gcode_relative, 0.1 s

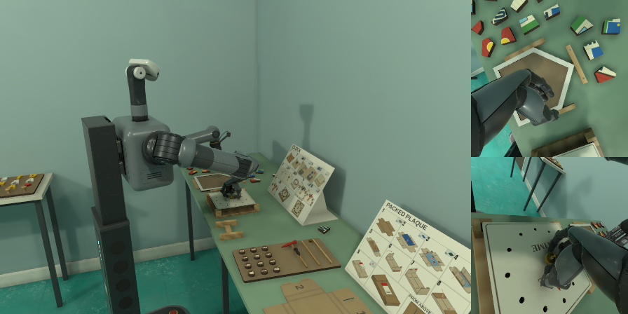R 502 100 41, -1 -3 -100, -48 88 -2, 15, tips 17 24 107, 26 68 109, 6 44 75, -13 40 66. L 600 355 108, 9 -71 -70, -8 -71 70, 29, tips 17 -24 124, 26 -69 125, 6 -70 125, -15 -70 121. Base. Camera -291 -1381 830, 46 83 -32, 87 -49 -2

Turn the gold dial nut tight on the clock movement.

T1 G91 G1 X-1.2 Y0.3 Z-0.4 A-0.1 B-0.1 C9.7 S15.3
T2 G91 G1 X0.0 Y0.0 Z0.0 A0.0 B0.0 C0.0 S28.8
